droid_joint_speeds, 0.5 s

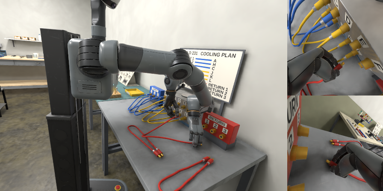R joints 93 17 -123 54 -74 82 -26, 570 -90 838, 7 2 -100, -22 -97 -4, 10, tips 16 34 123, 25 61 125, 6 61 124, -13 40 60. L joints 76 63 -89 105 -93 60 0, 500 86 909, 38 -60 -71, 38 -60 71, 9, tips 17 -37 122, 25 -64 124, 6 -60 125, -13 -42 57. Torso joints 685. Base. Camera 225 -708 1279, 7 95 -30, 100 -5 8

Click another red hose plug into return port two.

[0.24, 0.15, 0.01, 0.37, -0.08, -0.02, 0.27, 1.00, 0.000, 0.000, 0.000, 0.000, 0.000, 0.000, 0.000, 0.000, 0.000, 0.000, 0.002, -0.003, 0.00, -0.01, 0.00, -0.01, 0.00, 0.00, 0.00, 1.00, 0.000, 0.000, 0.000, 0.000, 0.000, 0.000, 0.000, 0.000, 0.000, 0.000, 0.000, 0.000, 0.000, 0.000, 0.000, 0.002]
